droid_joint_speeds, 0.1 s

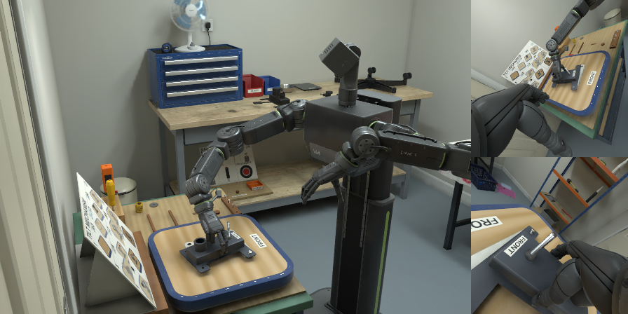R joints 76 19 -91 55 116 -57 -62, 600 -34 101, -2 1 -100, 8 100 1, 67, tips 11 1 105, 20 80 105, 5 81 105, -8 34 48, -18 34 44. L joints 125 79 -109 124 104 -63 0, 431 253 330, 0 0 -100, -71 70 0, 81, tips 13 10 103, 18 -89 104, 3 -90 105, -11 -90 102, -24 -88 86. Torso joints 731. Base. Camera 1275 1000 890, -55 -75 -36, -81 59 -1

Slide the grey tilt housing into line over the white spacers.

[0.00, 0.08, -0.01, 0.12, -0.03, 0.05, 0.08, 0.34, 0.000, 0.000, 0.000, 0.000, 0.000, 0.000, 0.000, 0.000, 0.000, 0.000, 0.000, 0.000, 0.000, 0.000, 0.000, 0.00, 0.00, 0.00, 0.00, 0.00, 0.00, 0.00, 0.00, 0.000, 0.000, 0.000, 0.000, 0.000, 0.000, 0.000, 0.000, 0.000, 0.000, 0.000, 0.000, 0.000, 0.000, 0.000, 0.000, 0.000, 0.000, 0.00]
